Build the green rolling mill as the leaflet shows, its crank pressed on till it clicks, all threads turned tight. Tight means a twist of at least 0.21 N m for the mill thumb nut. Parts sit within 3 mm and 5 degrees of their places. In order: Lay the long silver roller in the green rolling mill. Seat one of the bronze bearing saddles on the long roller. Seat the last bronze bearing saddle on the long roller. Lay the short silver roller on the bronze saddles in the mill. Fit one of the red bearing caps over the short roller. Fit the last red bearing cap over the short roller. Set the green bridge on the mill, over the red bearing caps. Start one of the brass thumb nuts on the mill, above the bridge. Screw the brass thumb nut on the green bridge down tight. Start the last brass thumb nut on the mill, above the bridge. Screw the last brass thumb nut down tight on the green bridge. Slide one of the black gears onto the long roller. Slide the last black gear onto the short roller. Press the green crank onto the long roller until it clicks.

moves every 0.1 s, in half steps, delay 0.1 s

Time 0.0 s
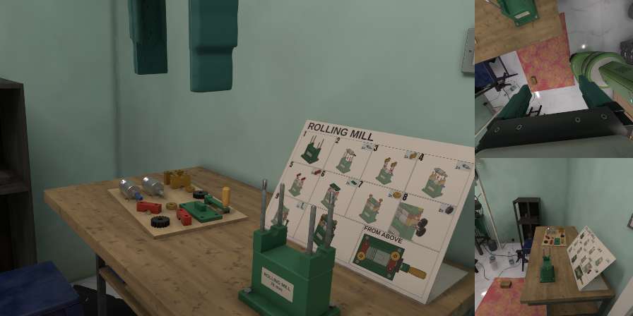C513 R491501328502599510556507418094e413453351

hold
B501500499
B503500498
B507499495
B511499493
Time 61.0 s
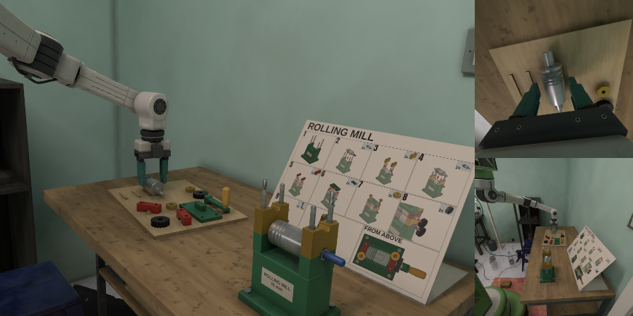C513 R443588534500600500584500554057e389496481

R500514500
hold
R500498500500500500460
R500498498500500500460
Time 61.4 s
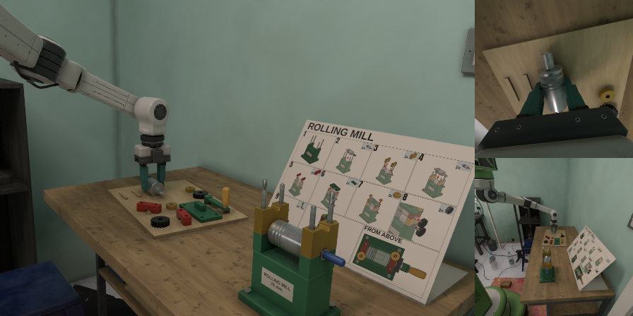C513 R443590534500600500584500554041e390499480

hold
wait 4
R500482500
R502464498e487474507
R505436495e478452513
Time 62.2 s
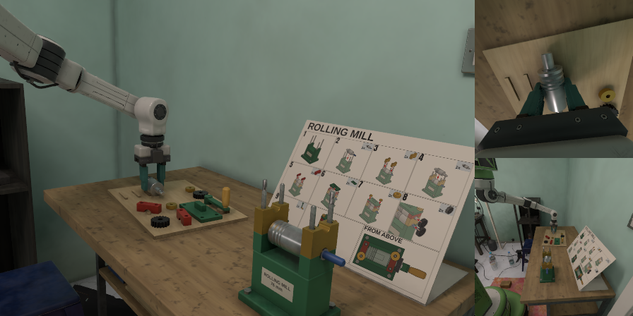C513 R443590534500600499584501554041e390498480

R511410485502498500500
R524400466504498497500
R536402447505500493500
R547412433509500486500e453442502
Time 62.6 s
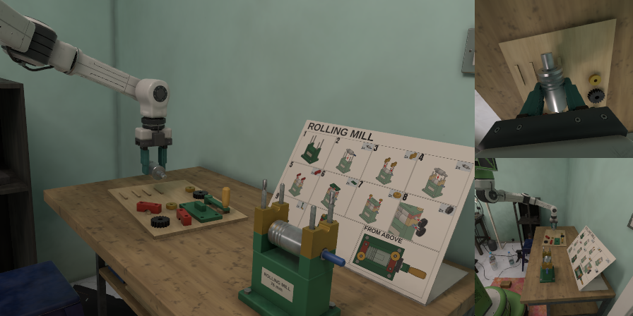C513 R447573529501600502584498555041e381485483

R554420425516498478500e451446498
R561430420520498471500e454454495
R564436417524498468500e460456494
R564442415526498468500e472460496
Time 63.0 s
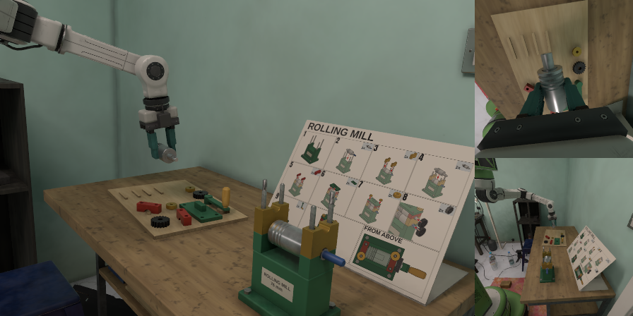C513 R458558513517597515581478554041e372474482

R565446411524498468500e485472499
R564450407520498471500
R564452407515498474500
R564458405509498484500e545496511
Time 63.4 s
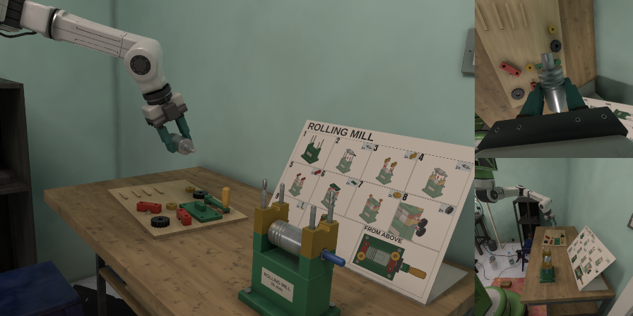C513 R472548495537588531572452549041e372471482

R563462403504498489500e564494513
R561464401501498494500
R559468400497498496500
R561470401498498498500
